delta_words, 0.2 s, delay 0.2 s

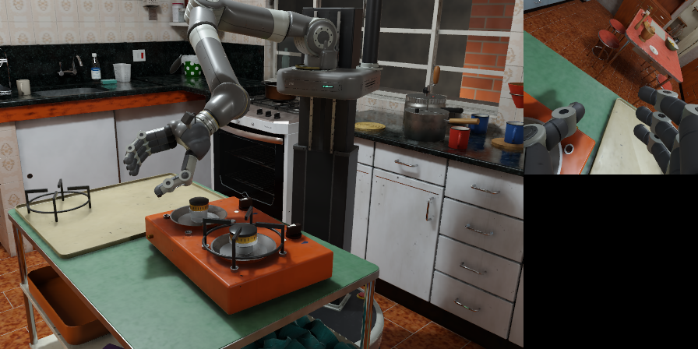R -258 356 1091, -66 54 -52, -75 -48 45, 71, tips 0 -49 176, 30 46 178, 0 46 178, -30 46 178. Base. Camera 545, 0 31 95, 100 -1 0

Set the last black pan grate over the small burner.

R left 86 down 15 away 48 tipnear 1 cw 9 close 1t500500500i500500500m500500500r500500500
